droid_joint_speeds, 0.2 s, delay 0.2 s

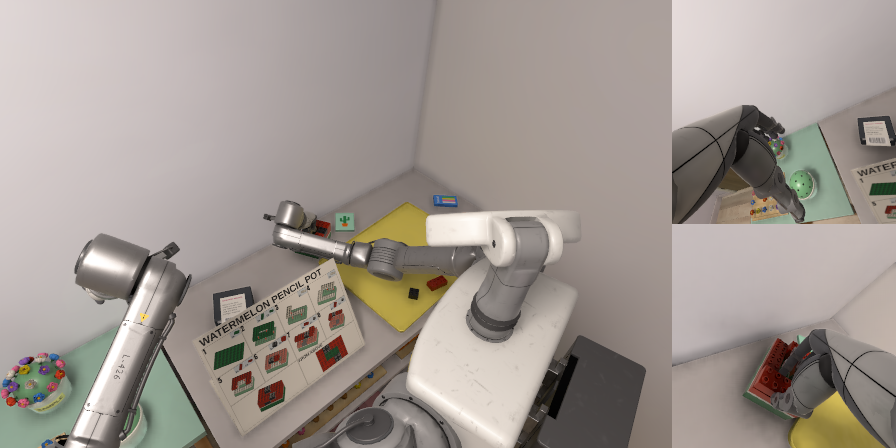R joints 46 14 -19 53 -9 -94 91, 764 -332 877, 0 0 -100, 27 -96 0, 14, tips 15 29 134, 19 70 136, 7 49 67, -11 47 60. L joints 62 70 -28 124 71 -98 59, 606 298 1283, 0 0 -100, -100 0 0, 104, tips 9 10 133, 25 -112 135, 6 -113 135, -11 -113 131. Torso joints 807. Base. Camera 17 417 1913, 46 -57 -68, -79 -62 -1

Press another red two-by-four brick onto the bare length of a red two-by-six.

[0.01, 0.04, -0.15, -0.09, 0.13, 0.08, 0.10, 1.00, 0.006, 0.001, -0.002, 0.004, 0.006, 0.007, 0.000, 0.000, 0.000, 0.000, 0.000, 0.000, 0.01, -0.02, -0.02, -0.01, -0.01, 0.00, 0.00, 0.00, 0.000, 0.000, 0.000, 0.000, 0.000, 0.000, 0.000, 0.000, 0.000, 0.000, 0.000, 0.000, 0.001, 0.000, 0.000, 0.00]
